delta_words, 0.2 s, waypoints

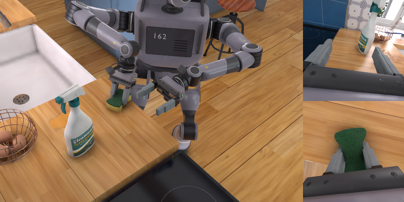R -98 850 929, -20 92 -35, -89 -2 46, 42. L 22 728 786, -76 7 -64, -65 -1 76, 94. Camera 1791, 3 68 74, 100 -4 0

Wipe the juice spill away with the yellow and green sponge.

R down 1 close 2 L right 0
